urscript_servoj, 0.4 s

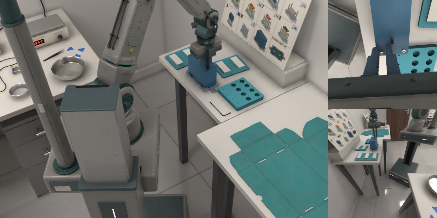R joints 40 27 -4 117 3 36 -77, 384 -306 914, 1 -1 -100, 51 -86 1, 11. Torso joints 525. Base. Camera -835 -232 1899, 71 6 -70, 2 -100 -6
servoj([0.6952, 0.4714, -0.0741, 2.0385, 0.0553, 0.6248, -1.3437])
rq_move(228)
set_torso([0.525])
set_base([0.000, 0.000, 0.0000])

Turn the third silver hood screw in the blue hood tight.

servoj([0.8657, 0.4696, 0.1339, 2.0441, -0.1078, 0.6220, -2.1099])
set_base([0.000, 0.000, 0.0003])
